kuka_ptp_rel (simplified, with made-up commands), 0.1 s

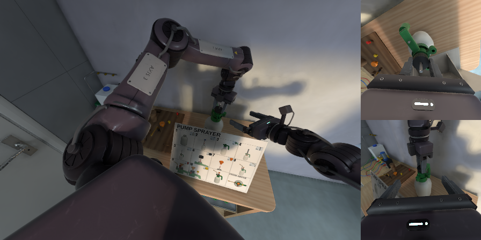R joints 98 26 -116 95 1 7 -87, 553 144 320, 25 89 -38, 96 -27 0, 110. L joints 115 29 -134 68 -70 33 -48, 593 284 254, -4 -1 -100, 11 -99 0, 41. Torso joints 843. Base. Head 48 48. Camera 108 59 712, 44 50 -75, 75 -67 0

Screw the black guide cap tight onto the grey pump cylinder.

L: PTP_REL {A1 -0.12, A2 -0.12, A3 0.20, A4 -0.03, A5 -0.34, A6 -0.50, A7 -12.19}
L: GRIP(34.8)
